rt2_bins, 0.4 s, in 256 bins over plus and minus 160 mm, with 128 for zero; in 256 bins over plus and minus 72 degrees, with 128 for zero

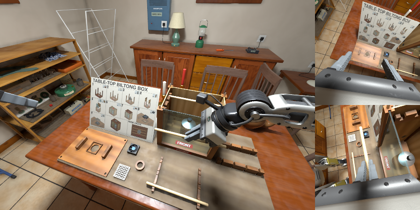R 376 -95 252, 15 54 -83, 97 -26 0, 9. L 361 398 405, 56 -10 -82, -18 -98 0, 90. Base. Camera 124 4 609, 76 4 -65, 5 -100 0

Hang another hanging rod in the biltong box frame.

0 174 115 181 128 128 128 255 128 128 128 128 128 128 47 128 128 128
